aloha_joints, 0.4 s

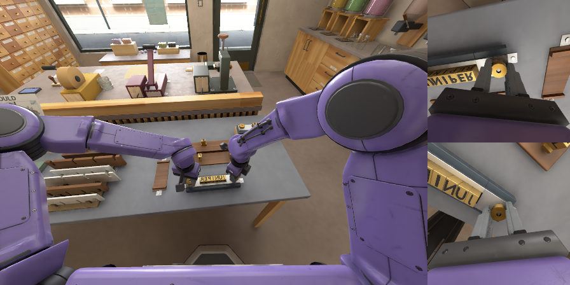R joints 144 -11 19 114 4 -34 165, 428 -98 887, 0 0 -100, 77 -64 0, 28. L joints 120 29 49 118 86 67 -137, 407 100 888, 0 0 -100, 25 97 0, 28. Torso joints 744. Base. Camera 129 -1 1457, 66 -1 -75, -1 -100 0
[2.087, 0.506, 0.858, 2.060, 1.493, 1.172, -2.399, 0.30, 2.522, -0.196, 0.336, 1.986, 0.068, -0.594, 2.875, 0.30, 0.744, 0.000, 0.000, 0.000]

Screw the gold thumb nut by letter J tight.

[2.088, 0.507, 0.859, 2.061, 1.493, 1.173, -2.396, 0.23, 2.524, -0.202, 0.335, 1.989, 0.078, -0.591, 2.888, 0.23, 0.744, 0.000, 0.000, 0.000]
